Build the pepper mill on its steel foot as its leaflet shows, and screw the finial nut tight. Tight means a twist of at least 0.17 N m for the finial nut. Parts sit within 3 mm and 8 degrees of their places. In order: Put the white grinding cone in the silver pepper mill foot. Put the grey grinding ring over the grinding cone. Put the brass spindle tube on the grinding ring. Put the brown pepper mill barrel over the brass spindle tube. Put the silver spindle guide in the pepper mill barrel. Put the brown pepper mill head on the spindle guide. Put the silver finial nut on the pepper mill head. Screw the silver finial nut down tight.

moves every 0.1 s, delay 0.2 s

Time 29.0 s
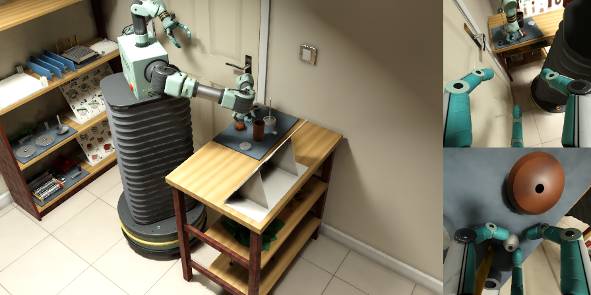C539 R531841720500600500419500559032t500477633i521512633m478513632e524767651 L445765805554564445450471418090t500553647i546474647m454474647e365777847

Rt500499499i498499499m501499499
Rt500502498i496498497m504497497
R499497499t500503498i495497497m505497497
R499489499m505497498
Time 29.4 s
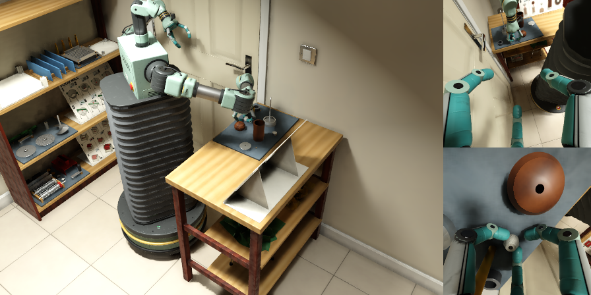C539 R531841720500600500419500559027t500477632i518510632m481511632e524767651 L445765805554564445450471418090t500553647i546474647m454474647e365777847

R500477499i497498499
R502460499500499500500t500504499i498499500
R504446498500498500500i498499500m504495498
R509436496500492500500
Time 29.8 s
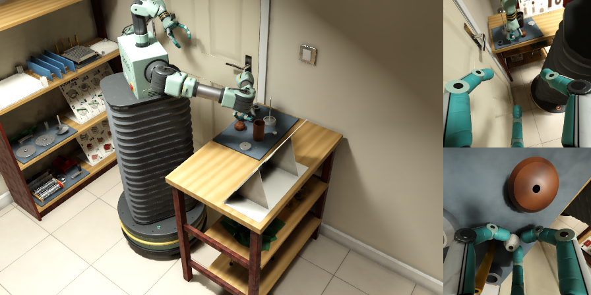C539 R531832720500600500419500559022t500478632i513507630m483512632e524763651 L445765805554564445450471418090t500553647i546474647m454474647e365777847

R515432494500485500500i500500501m503495498
R524434491500480500500t500503499i502501501m501496499
R533439489500479501500t500502499
R540449486500480501500i503502501m500497499
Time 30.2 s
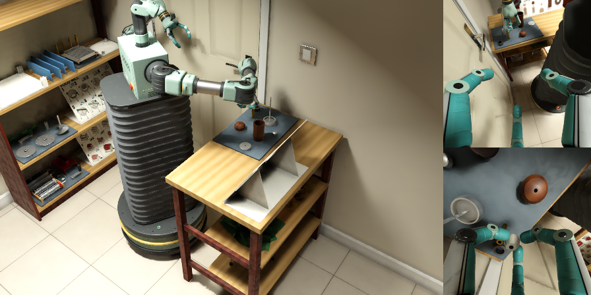C539 R536813718500600500412500547022t500479633i513507630m483512632e526749649 L445765805554564445450471418090t500553647i546474647m454474647e365777847

R544458485500481500500t500501499
R543469484500483500500i502501501m500498499
R540476486500485500500
R534483487500487500500t500501500
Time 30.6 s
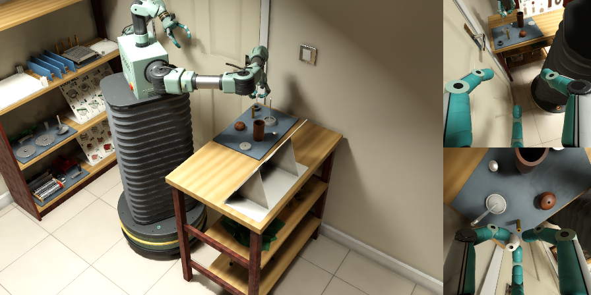C539 R552797713499600500403500524024t500478633i515509631m482511632e525738647 L445765805554564445450471418090t500553647i546474647m454474647e365777847

R528488489500489499500
R520495492500492499500
R513500495500495499500m502499499
R506502497500497500500
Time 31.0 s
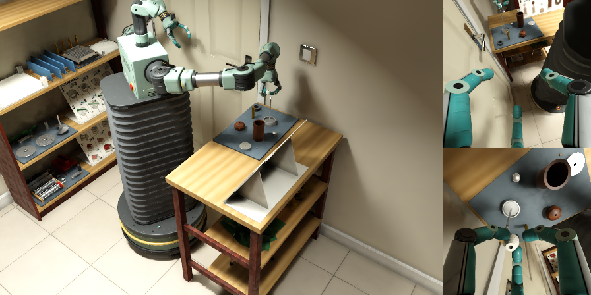C539 R561794710500600500401500512025t500478633i516509632m481511632e525734649 L445765805554564445450471418090t500553647i546474647m454474647e365777847

hold
hold
hold
Rt500501499m501498500
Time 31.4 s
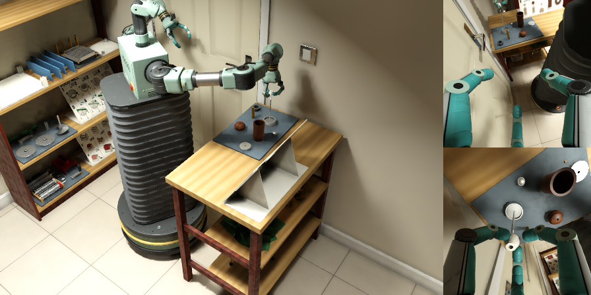C539 R562795709499600500401499511025t500478633i516509632m482511632e525734649 L445765805554564445450471418090t500553647i546474647m454474647e365777847

hold
hold
R500507499
R500514499
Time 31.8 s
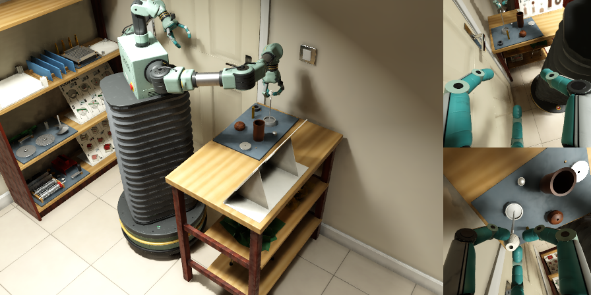C539 R562795709500600500401500511025t500478633i516509632m482511633e525734649 L445765805554564445450471418090t500553647i546474647m454474647e365777847

R500519498m500499499
R499518499
R499514498
R499510499m501498499
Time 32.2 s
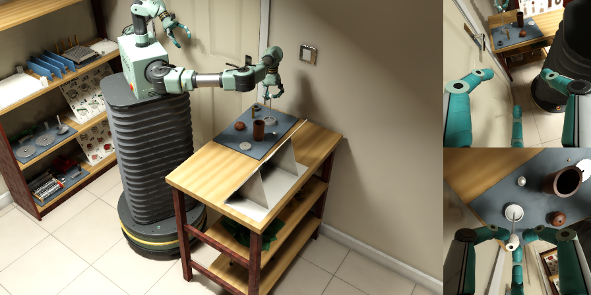C539 R562800709499600500401499511025t500478633i516509632m481511633e526738649 L445765805554564445450471418090t500553647i546474647m454474647e365777847

Rt500502499i499500500m502498499
R499502499m503498499
hold
hold
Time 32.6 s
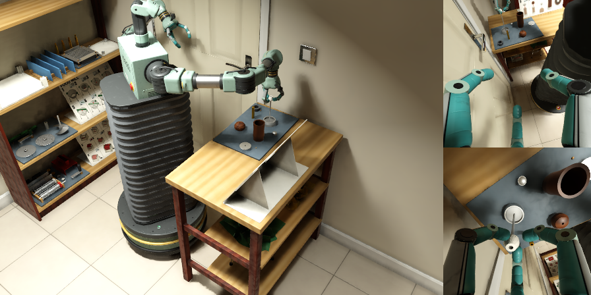C539 R562803709500600500401500511024t500479632i515509632m482511632e526739649 L445765805554564445450471418090t500553647i546474647m454474647e365777847

Rm501497499
Rm501498499
R499502499t500501500i501500500m500498499
R499508499
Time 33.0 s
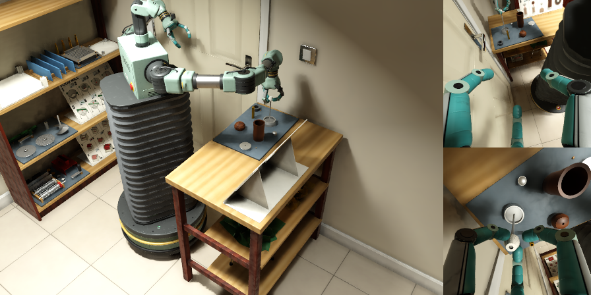C539 R562803709500600500401500511024t500479632i515509632m482511633e526739649 L445765805554564445450471418090t500553647i546474647m454474647e365777847

R499516499501500499500
R499523499503500498500m501499500
R499527498506500495500
R499528497511500492500
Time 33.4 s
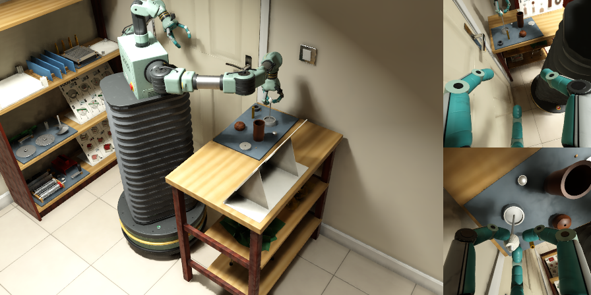C539 R562808709500600501401500511025t500478633i516509632m481511632e526742649 L445765805554564445450471418090t500553647i546474647m454474647e365777847

R499526497516500489500
R498523497519500487500
R498520497520500486500
R498519498521500486500i501501501
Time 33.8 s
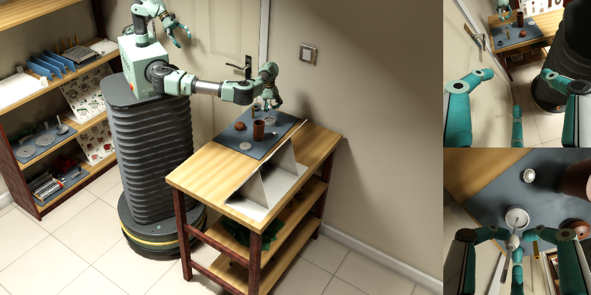C539 R562817709511598515401510511025t500479633i516509632m481511633e523751638 L445765805554564445450471418090t500553647i546474647m454474647e365777847

R499520498517500488500
R499523499511500493500
R499524499
R499522499502500499500
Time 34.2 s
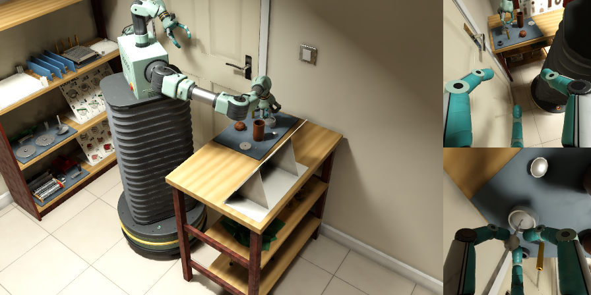C539 R563824710525591534403521514025t500479633i517510632m481511633e517761627 L445765805554564445450471418090t500553647i546474647m454474647e365777847

R499516499
R499510499
R499505499t500500499m501500500
R499502499t500501500m501500500
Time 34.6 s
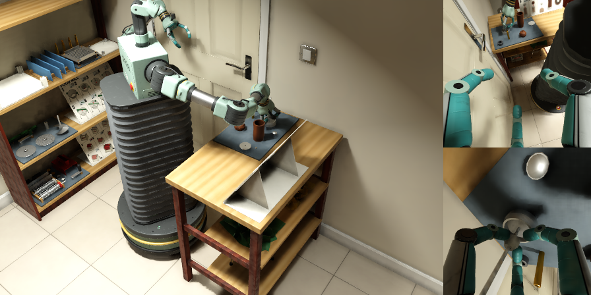C539 R563831710526590535403522515025t500479633i517510633m481511633e516764627 L445765805554564445450471418090t500553647i546474647m454474647e365777847

Rt500498500i501501500m499501500
Rt500497500i503502500m497501500
Rt500495500i504502500m496502500
Rt500496500i506503500m496502500
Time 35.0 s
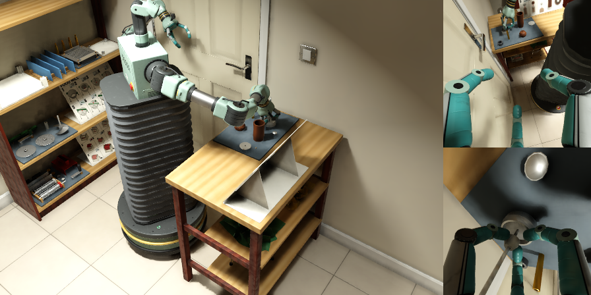C539 R562832710526590535404522515029t500476633i518511633m480512633e516765627 L445765805554564445450471418090t500553647i546474647m454474647e365777847

Rm497501499
hold
Ri503502501
Ri501501500
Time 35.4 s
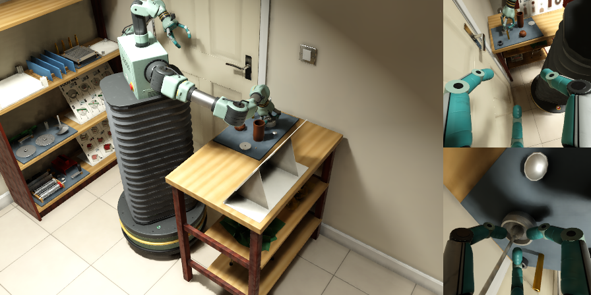C539 R562832710526590535404522515038t500473633i523514632m476513632e516765627 L445765805554564445450471418090t500553647i546474647m454474647e365777847

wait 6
R499499500
hold
hold
R499485500
R499470500
R500452500
R499441500
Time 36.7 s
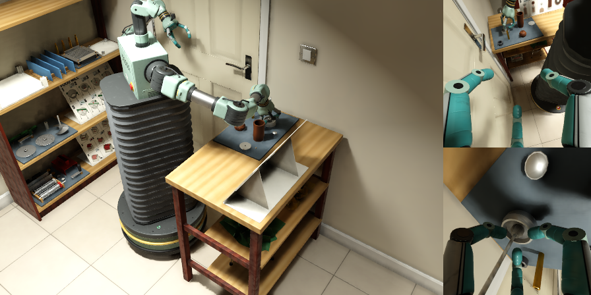C539 R562828710526590535404522515038t500473633i523514632m476513632e516763627 L445765805553564445450471418090t500553647i546474647m454474647e365777847

R499434500e504465498
R498434502499499500500
R497444507494494501500
R493459513489488502500
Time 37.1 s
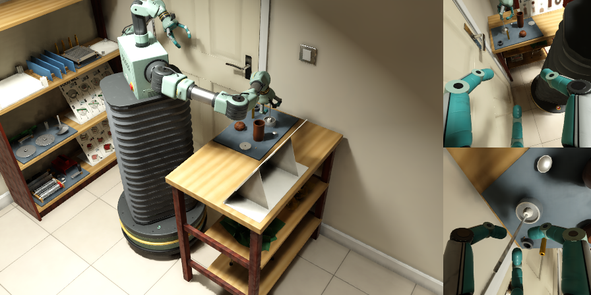C539 R563808710526590535404522515038t500473633i523514632m476513632e517753625 L445765805554564445450471418090t500553647i546474647m454474647e365777847

R490481520486484502500
R489501524485482502500
R489517523486482503500
R492525518487482503500
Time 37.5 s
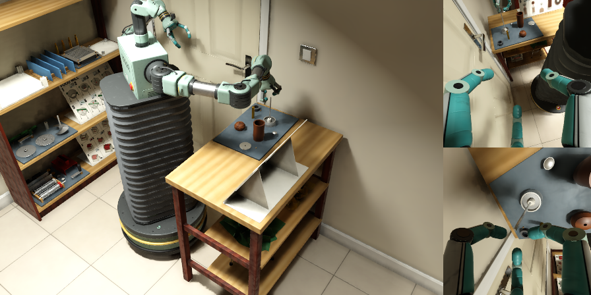C539 R559800717518595524402520493038t500473633i523514632m476513632e522744635 L445765805553564445450471418090t500553647i546474647m454474647e365777847

R495524510490485503500
R497520505492488502500
R498512501
hold
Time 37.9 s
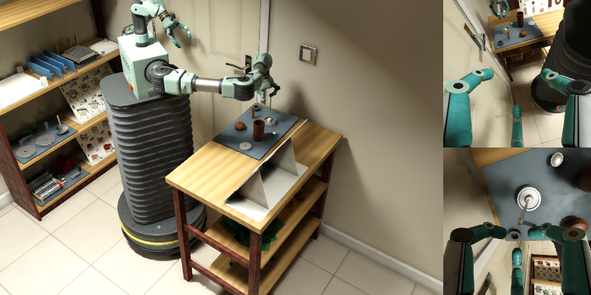C539 R558807721511598516404515476038t500473633i523514632m476513632e525745645 L445765805554564445450471418090t500553647i546474647m454474647e365777847

hold
hold
R499499499500500500500i500500501
Rt500494505i506503506m495503506
Rt500480512i520511514m480512514
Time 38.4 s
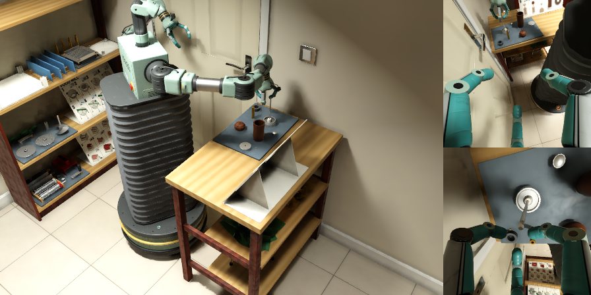C539 R558809721511598515405514473038t500473633i524514632m476513632e525745647 L445765805554564445450471418090t500553647i546474647m454474647e365777847

Rt500461515i532518515m468519515
Rt500454509i537521509m463522509
Rt500466502i526515502
Rt500481498i518510498m482510498
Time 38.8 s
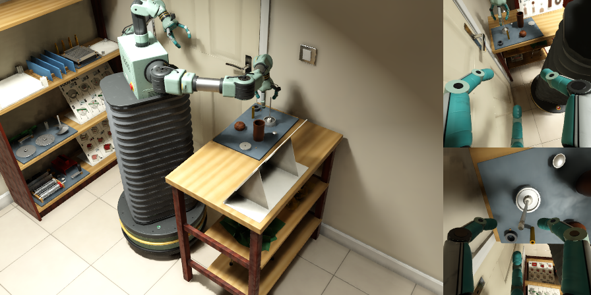C539 R558809721511598514405514473108t500437649i553531649m447531649e525745647 L445765805554564445450471418090t500553647i546474647m454474647e365777847

hold
hold
R498500501500499500500t500505499i497499499m503499499
R498502502499498500500t500511500i490494500m510494500
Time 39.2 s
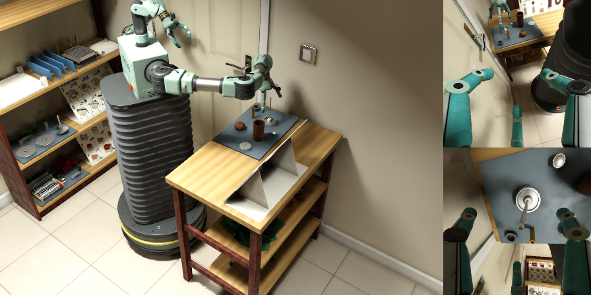C539 R558809721511598514405514473142t500418647i571541647m430541647e525745647 L445765805554564445450471418090t500553647i546474647m454474647e365777847

R497503504499497500500t500512500
R497504505498497501500t500502501i499499501m501499501
R496504506498497501500t500504501i495498502m504497502
R495505507498496501500t500502499i496498499m503499499
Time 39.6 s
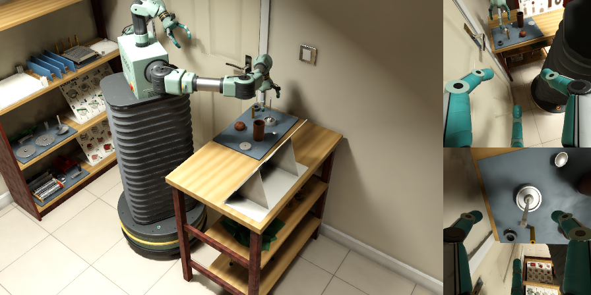C539 R557810722510599513406514470126t500429647i562535647m438535647e526745649 L445765805554564445450471418090t500553647i546474647m454474647e365777847

R495506508498495500500t500508499i493496499m507496499
R494507509498495500500t500509499i494497498m506497498
R494508510498494501500t500501500i501500500m499500500
R494508511497494501500t500503501i495497501m505497501
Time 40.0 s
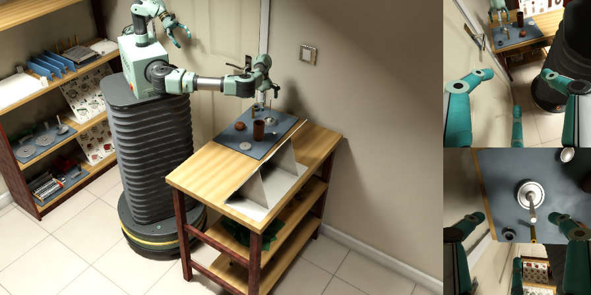C539 R556813725508599511407512465113t500435647i556532647m444532647e526746652 L445765805554564445450471418090t500553647i546474647m454474647e365777847

R494508512497494501500t500501500i496498500m504498500
R494508512497494501500t500510499i493496499m507496499
R493508512498494501500t500501500i500500499m500500499
R493508511498493501500t500505500i495497500m505497500
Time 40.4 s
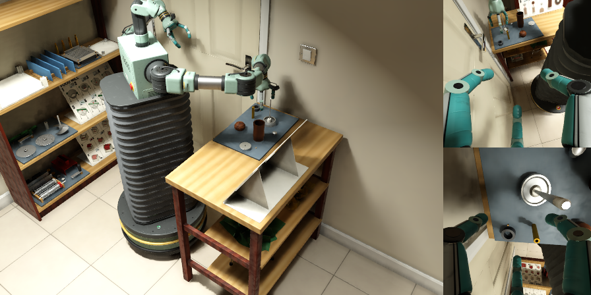C539 R554816730506599508410509457101t500441647i550529647m449529647e527747658 L445765805554564445450471418090t500553647i546474647m454474647e365777847

R493509511498493501500t500502500
R494509511497493501500t500509500
R494509511497494501500t500508500i496498500m504498500
R494509511497494501500t500506500i496498500m504498500
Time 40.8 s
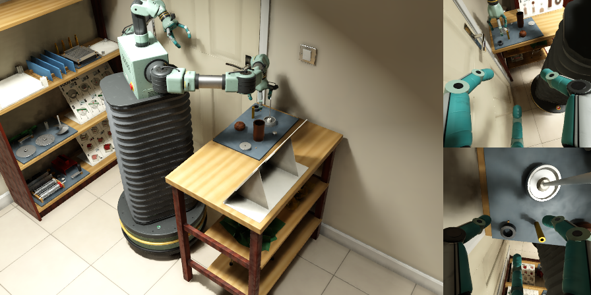C539 R552819733504600506413507451094t500444647i547527647m453527647e527748664 L445765805554564445450471418090t500553647i546474647m454474647e365777847

R494509510498494501500t500506500i496498500
R494509509498494502500t500504500i496498500m504498500
R495509508498495501500t500504500i496498500m504498500
R496508507498495501500t500505500i496498500m507496500
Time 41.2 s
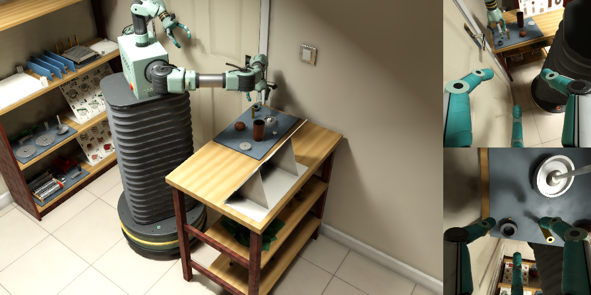C539 R550823737502600503417504445082t500453647i543525647m456525647e527750669 L445765805554564445450471418090t500553647i546474647m454474647e365777847

R497508505498496501500t500505500i496497500m504497500
R497507504499496501500t500505500i496497500m504497500
R497506503499496501500t500504500i496497500m504497500
R498505502i495497500m505497500
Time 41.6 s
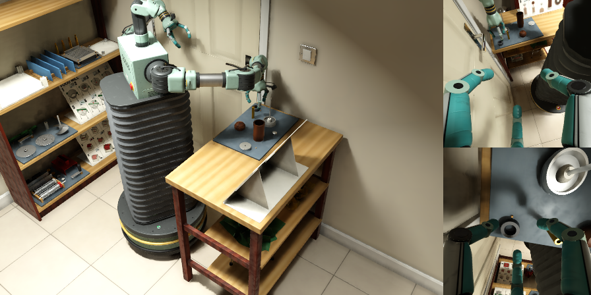C539 R549826740500600501420501440070t500459647i538522647m462522647e527751674 L445765805554564445450471418090t500553647i546474647m454474647e365777847

R498505501499497500500t500503499i496498499m504498499
R499504500t500507498i492496498m508496498
Rt500501500i499500500m501500500
Rt500498500
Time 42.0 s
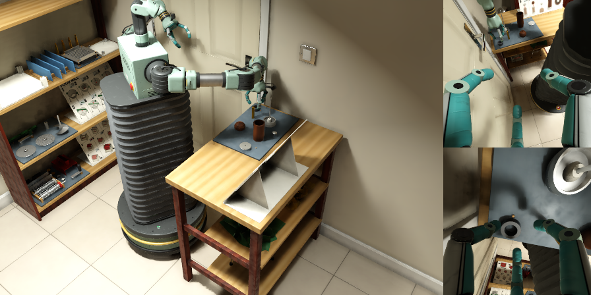C539 R549828741500600500422500437060t500463646i533519646m467519646e527752676 L445765805554564445450471418090t500553647i546474647m454474647e365777847

hold
Rt500498500
hold
hold
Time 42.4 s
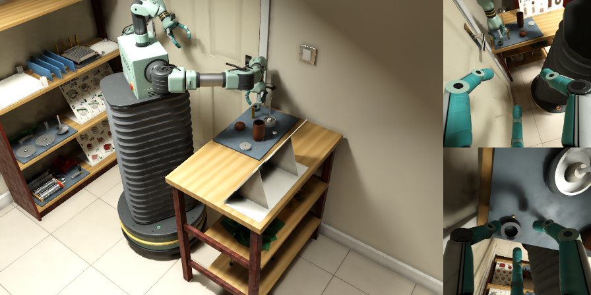C539 R549828741500600500422500437062t500461646i534520647m467519647e527752676 L445765805554564445450471418090t500553647i546474647m454474647e365777847

R499509498
R499519498
R499523498
R499519499
R499512499
hold
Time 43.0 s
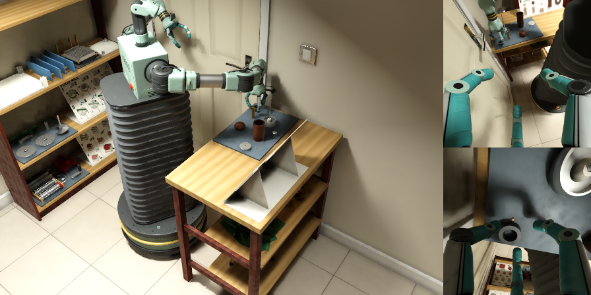C539 R549835741500600499422500437062t500461646i534520647m467519647e526756676 L445765805554564445450471418090t500553647i546474647m454474647e365777847

hold
hold
hold
Rt500504501i495497500m505497500
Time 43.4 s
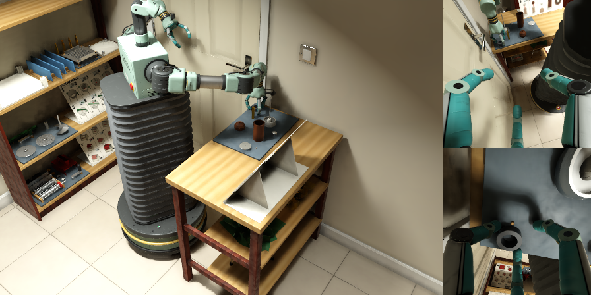C539 R549836741500600500422500437062t500461646i534520647m467519647e526757677 L445765805554564445450471418090t500553647i546474647m454474647e365777847

hold
Rt500505500
Ri499499500m501499500
Rt500505499i495497499m505497499
Rt500508498i490494497m510494497
Rt500512496i485491494m515491494
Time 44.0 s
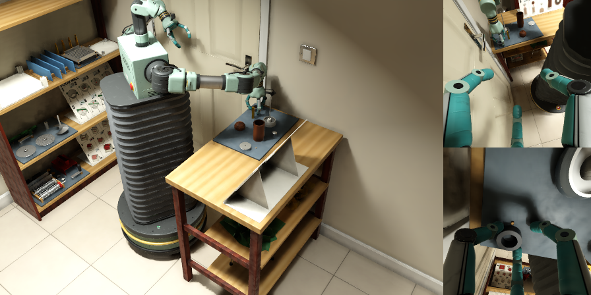C539 R549836741500600500422500437052t500466647i529517647m471517647e526757677 L445765805554564445450471418090t500553647i546474647m454474647e365777847

Ri489494496m513491495
R499493499t500509497i495497498m509490496
R499483499t500507499i502501502m504490498
R500468498t500505500i505503503m501490499
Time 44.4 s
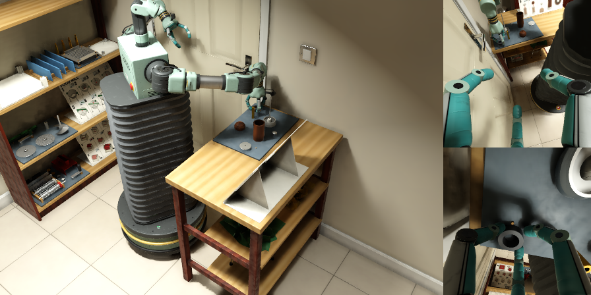C539 R549836741500600500422500437037t500469646i516509642m477519646e526757677 L445765805554564445450471418090t500553647i546474647m454474647e365777847

R501452497t500504500i506504503m500492500
R501442494502504500500t500503499i506503502m500494499
R502440491504510498500t500503499i505503501m501496499
R503445487506516497500
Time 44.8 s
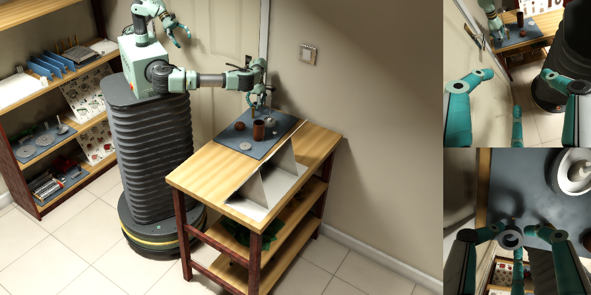C539 R549826740501600500422500437042t500467647i520512645m474517647e527749674 L445765805554564445450471418090t500553647i546474647m454474647e365777847

R505449483508520496500t500502499m502497499
R507454477509522496500i502501500
R509459471509523497500
R511465466510523497500t500504499i499499500m504496499
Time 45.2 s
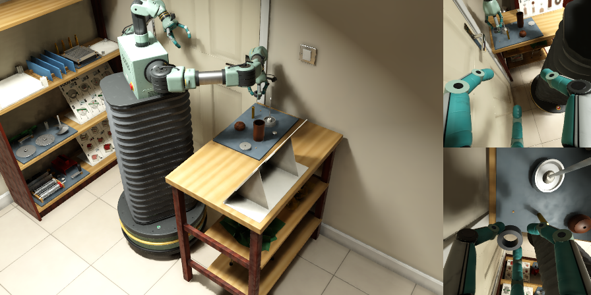C539 R551805736506600508411509456046t500467647i525514646m473517647e527740663 L445765805554564445450471418090t500553647i546474647m454474647e365777847

R513471461510523498500t500507499i495497499m507494498
R514478459510522498500t500508498i493496498m508493497
R514483459510520499500i495497498
R513487462509518499500t500505499i499500500m504493498
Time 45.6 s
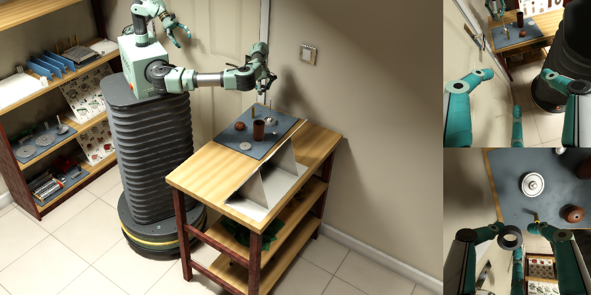C539 R554796726512598516403515479044t500468647i523513645m474517647e525738647 L445765805554564445450471418090t500553647i546474647m454474647e365777847

R511489466508515500500t500503499i503502501m502494499
R509490472507513500500i504503502m501495499
R507492477506511500500t500502499i504502501
R505493482505508500500i503502501m501497499
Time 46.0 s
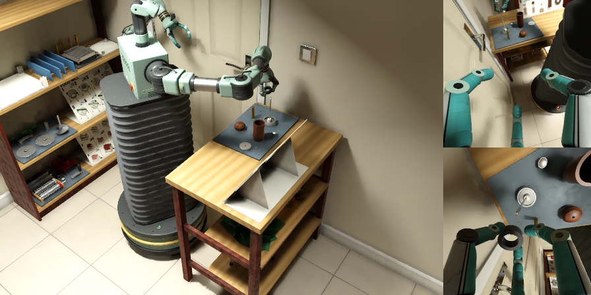C539 R559791712517596524401517503043t500467647i522513645m473517647e521739634 L445765805554564445450471418090t500553647i546474647m454474647e365777847

R504495487503506500500i503501501
R502496491502504500500i501500500m502496499
Rt500504499i498499499m505495498
Rt500505499i497498499m506494498
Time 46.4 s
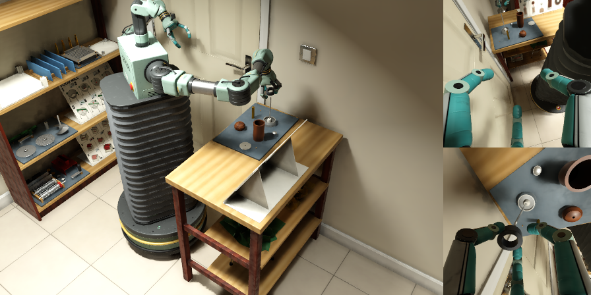C539 R561790708519595526402516512046t500467647i525514646m472517647e519740629 L445765805554564445450471418090t500553647i546474647m454474647e365777847

hold
hold
Rm504494499
Rt500504499i501501500m503495499
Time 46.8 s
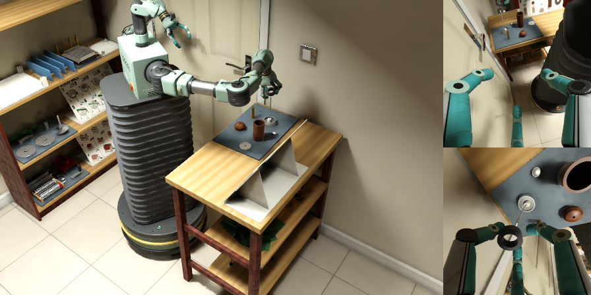C539 R561790707519594527402516513044t500467647i522513645m473517646e519740628 L445765805553564445450471418090t500553647i546474647m454474647e365777847

Rt500503499i502501500m502496499
Ri503502501m502496499
Rt500502500m501497500
R499500499t500503499i501501500m502496499
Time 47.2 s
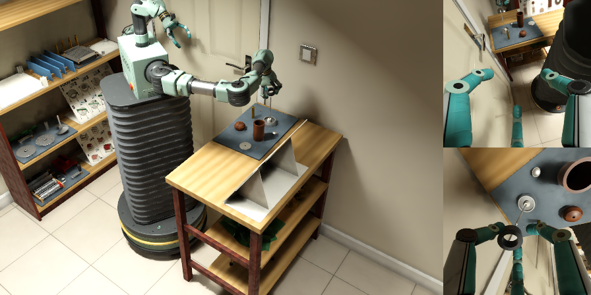C539 R561790707519594526402516513045t500467647i524514646m473517647e519740628 L445765805554564445450471418090t500553647i546474647m454474647e365777847

R499510500t500504499i499500500m503495499
R499523501i499500500m503496499
R499539501t500503499
R499551500
